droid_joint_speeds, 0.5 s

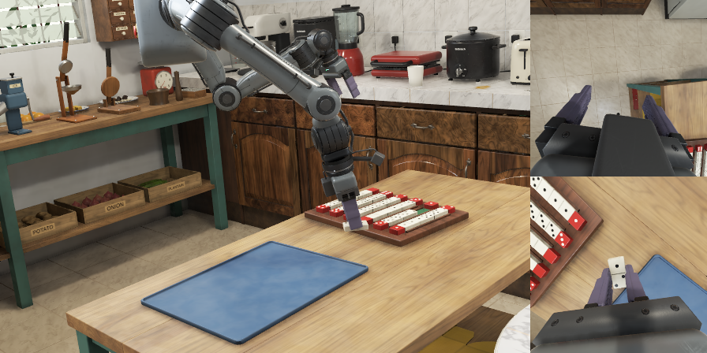R joints 12 88 -52 90 -37 0 -83, 343 -600 908, 22 3 -98, -12 -99 -6, 26. L joints 18 8 -11 104 19 -97 12, 580 255 1057, 41 8 -91, 33 -94 7, 94. Torso joints 720. Base. Camera -57 -2026 1434, 14 95 -27, 98 -17 -8

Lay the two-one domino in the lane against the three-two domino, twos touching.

[0.64, -0.54, -0.05, -0.29, -0.58, -0.20, -0.52, 1.00, 0.00, 0.00, 0.00, 0.00, 0.00, 0.00, 0.00, 0.00, -0.002, 0.000, 0.000, 0.000]
